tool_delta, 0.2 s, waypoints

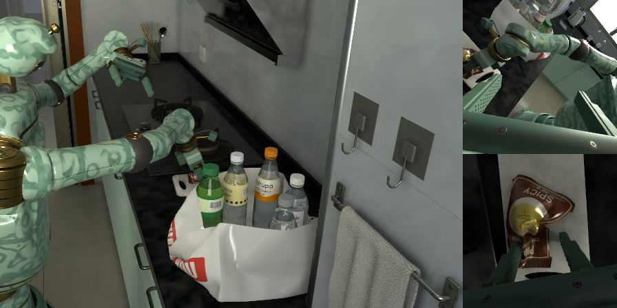R -68 697 1368, 30 93 22, 37 10 -92, 58. L -275 428 1421, 42 45 -79, -68 -43 -60, 110. Camera 729, 2 41 91, 100 -5 0

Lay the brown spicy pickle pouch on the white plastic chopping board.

R505497472 L500500500
